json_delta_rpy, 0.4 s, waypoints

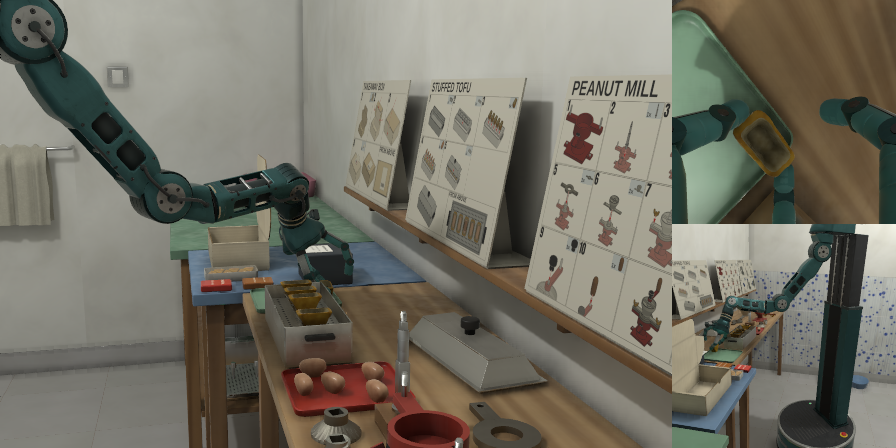R 646 -126 853, 40 -35 -85, -25 -93 27, 64, tips 0 -40 152, 35 20 152, -36 20 153. Base. Camera -483 -1101 1259, 75 64 -19, 65 -76 0

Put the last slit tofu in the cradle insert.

{"arm": {"position": {"x": 0.0, "y": 0.0, "z": 8.2}, "grip": 0.31, "thumb": {"thumb_x": 0.0, "thumb_y": 4.1, "thumb_z": -0.8}, "index": {"index_x": -2.9, "index_y": -2.0, "index_z": -0.8}, "middle": {"middle_x": 4.0, "middle_y": -2.0, "middle_z": -0.9}}}
